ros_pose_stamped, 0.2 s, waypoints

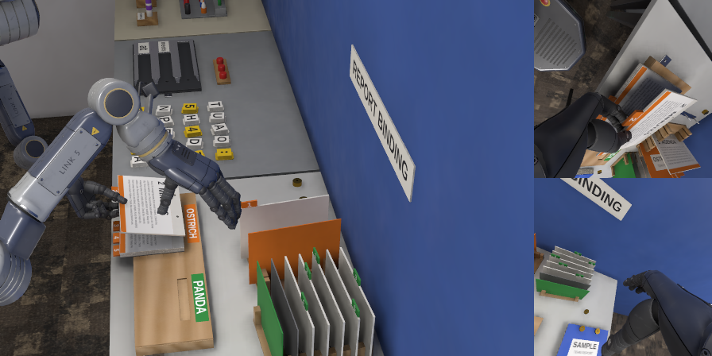R 539 -203 1318, 0 0 -100, 100 0 0, 96, tips 15 -12 123, 21 106 124, 4 106 125, -13 107 122, -28 104 102. L 251 248 968, 100 -5 -8, 8 0 100, 0, tips 15 -41 124, 24 -54 125, 6 -54 125, -10 -43 56, -22 -42 51. Base. Camera 779 -1235 2135, -10 81 -58, 99 12 0
right_pose: {position: {x: 0.5388, y: -0.2028, z: 1.3181}, orientation: {x: -0.707, y: -0.707, z: 0.001, w: 0.001}}
right_gripper: {position: 0.0960}
right_thumb: {thumb_x: 0.0149, thumb_y: -0.0120, thumb_z: 0.1231}
right_index: {index_x: 0.0211, index_y: 0.1056, index_z: 0.1242}
right_middle: {middle_x: 0.0039, middle_y: 0.1063, middle_z: 0.1253}
right_ring: {ring_x: -0.0126, ring_y: 0.1067, ring_z: 0.1216}
right_little: {little_x: -0.0282, little_y: 0.1044, little_z: 0.1022}
left_pose: {position: {x: 0.2511, y: 0.2482, z: 0.9684}, orientation: {x: 0.532, y: 0.507, z: 0.465, w: 0.493}}
left_gripper: {position: 0.0000}
left_thumb: {thumb_x: 0.0152, thumb_y: -0.0409, thumb_z: 0.1241}
left_index: {index_x: 0.0242, index_y: -0.0544, index_z: 0.1251}
left_middle: {middle_x: 0.0060, middle_y: -0.0545, middle_z: 0.1249}
left_ring: {ring_x: -0.0100, ring_y: -0.0432, ring_z: 0.0559}
left_little: {little_x: -0.0217, little_y: -0.0415, little_z: 0.0513}
base: {forward: 0.0000, left: 0.0000, turn_left: 0.000}

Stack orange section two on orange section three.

right_pose: {position: {x: 0.5388, y: -0.2026, z: 1.3182}, orientation: {x: -0.707, y: -0.707, z: 0.001, w: 0.001}}
left_pose: {position: {x: 0.2511, y: 0.2481, z: 0.9670}, orientation: {x: 0.527, y: 0.515, z: 0.447, w: 0.507}}
left_thumb: {thumb_x: 0.0166, thumb_y: -0.0649, thumb_z: 0.1131}
left_index: {index_x: 0.0210, index_y: -0.0428, index_z: 0.1202}
left_middle: {middle_x: 0.0054, middle_y: -0.0460, middle_z: 0.1208}
left_ring: {ring_x: -0.0104, ring_y: -0.0427, ring_z: 0.0560}
left_little: {little_x: -0.0210, little_y: -0.0407, little_z: 0.0521}
